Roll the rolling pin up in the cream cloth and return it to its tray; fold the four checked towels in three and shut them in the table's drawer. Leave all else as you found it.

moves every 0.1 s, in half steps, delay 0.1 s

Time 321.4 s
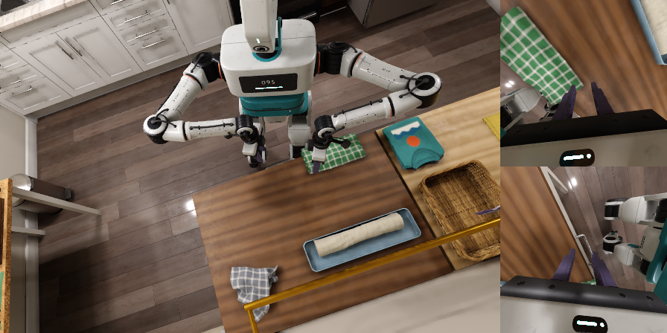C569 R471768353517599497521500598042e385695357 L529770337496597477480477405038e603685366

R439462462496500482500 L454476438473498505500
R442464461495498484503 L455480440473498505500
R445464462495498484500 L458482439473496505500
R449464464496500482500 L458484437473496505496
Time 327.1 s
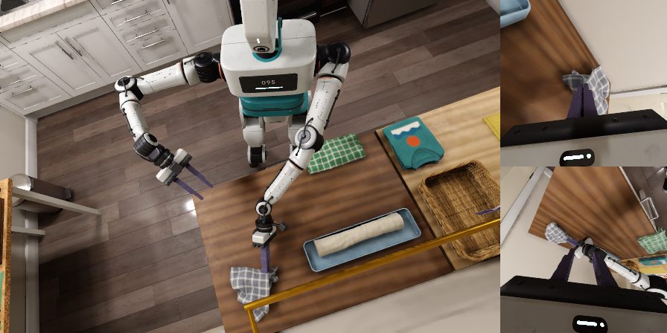C569 R427731305560567456559500581045e353699400 L476784236497550413468418454002e522722349

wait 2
L501482504501500503500
L501462511501502504500
L504452514501504504500
L506452515500504506500
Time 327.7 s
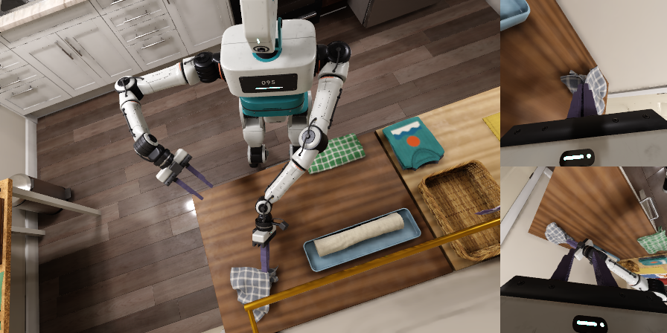C569 R427731305560567456559500581045e353699400 L476779238496550413469417454002e530715345

L506450515500502506500
L505450516501504504500
R500500500500498500500 L505448516500506506500
R502498501499494497503 L507444517499510508500
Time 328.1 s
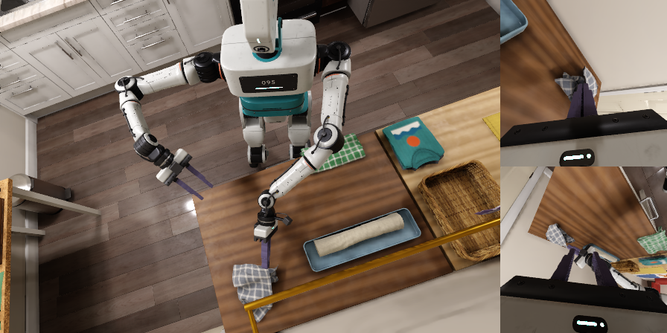C569 R427731305560567456559500581045e353699400 L477768241491550414471416455002e541706342

R504494501497490497500 L507442517499512508500
R504492501497490497500 L508442520499512510500
R506492502499492497500 L510440520499512510500
R508492503499492496500 L512438521499512508500
